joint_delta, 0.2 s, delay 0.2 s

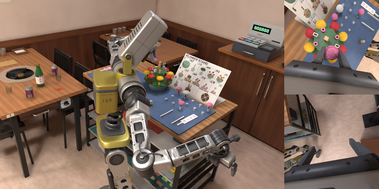R joints -36 72 54 105 91 -87 153, 364 -486 218, 37 21 -91, 49 -87 0, 110. L joints 70 93 -60 73 110 -87 -61, 384 576 251, 32 -28 -90, -67 -74 0, 40. Torso joints 481. Base. Camera -209 -1141 1000, 25 83 -51, 97 -25 7

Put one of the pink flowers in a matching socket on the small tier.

L494501494501504511498490 B500500500
